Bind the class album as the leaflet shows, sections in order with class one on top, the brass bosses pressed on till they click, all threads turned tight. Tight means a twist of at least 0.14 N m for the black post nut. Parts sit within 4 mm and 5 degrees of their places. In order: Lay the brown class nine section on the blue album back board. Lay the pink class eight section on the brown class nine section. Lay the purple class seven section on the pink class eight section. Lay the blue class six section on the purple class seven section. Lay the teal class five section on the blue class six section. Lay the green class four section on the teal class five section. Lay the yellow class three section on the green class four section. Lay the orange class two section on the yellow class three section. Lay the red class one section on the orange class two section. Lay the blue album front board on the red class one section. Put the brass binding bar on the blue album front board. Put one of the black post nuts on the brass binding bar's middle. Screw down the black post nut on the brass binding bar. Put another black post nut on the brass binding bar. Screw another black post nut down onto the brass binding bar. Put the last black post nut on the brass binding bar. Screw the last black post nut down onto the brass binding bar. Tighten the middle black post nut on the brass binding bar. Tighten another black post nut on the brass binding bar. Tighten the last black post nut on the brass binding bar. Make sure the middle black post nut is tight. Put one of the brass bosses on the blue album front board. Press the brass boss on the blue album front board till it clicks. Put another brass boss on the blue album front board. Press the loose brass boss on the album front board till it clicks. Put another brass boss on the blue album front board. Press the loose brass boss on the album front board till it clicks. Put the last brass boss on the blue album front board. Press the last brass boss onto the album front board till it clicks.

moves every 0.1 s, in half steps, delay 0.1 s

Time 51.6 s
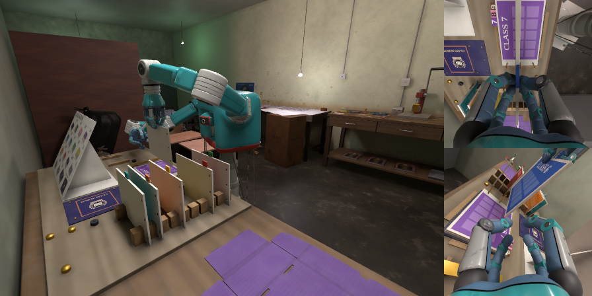C518 R403562495554514417417492444028t500480623i521500623m500521623r479500623e404565606 L431539464500600499507501600004t500508622i509500622m500490622r492500623e488501424

R520472478447482545500e517504459
R519472480450484544500 L502496501
R519474480455484542500
R516480483465488533500
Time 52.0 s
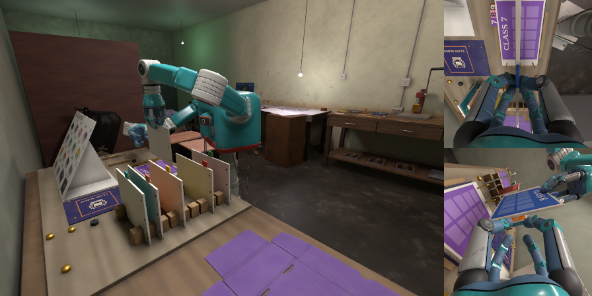C518 R407556491562502422435446447028t500480623i521500623m500521623r479500623e408566597 L431539464500600500507500600004t500508622i509500622m500490622r492500623e488501424

R511484489476492523500
R506492496487496512500
hold
R502496501
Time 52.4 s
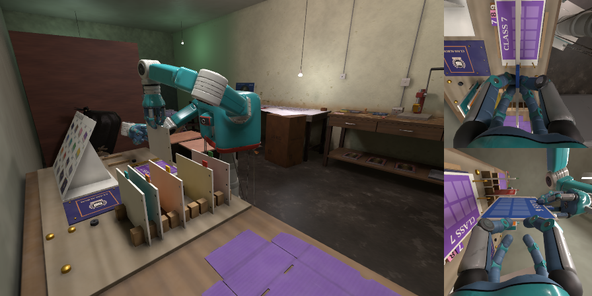C518 R409554489566500425447430453028t500480623i521500623m500521623r479500623e410565591 L431539464500600500507500600004t500508622i509500622m500490622r492500623e488501424

hold
R504496502
R513496501504502500500
R522496500506504500500
